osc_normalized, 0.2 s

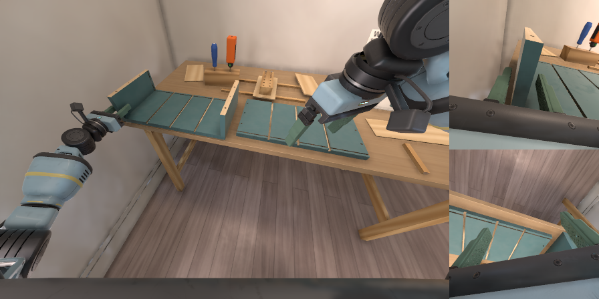R 468 -196 191, 16 7 -98, -35 94 1, 110. L 765 426 58, 97 -25 0, -25 -97 -1, 40. Base. Head 0 50. Camera 228 0 421, 64 0 -77, 0 -100 0

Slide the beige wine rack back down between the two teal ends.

[0.000, 0.000, 0.000, 0.000, 0.000, 0.000, -1.00, -0.207, 0.059, 0.045, 0.000, 0.000, 0.000, 0.28, 0.000, 0.000, 0.000, 0.000, 0.000]
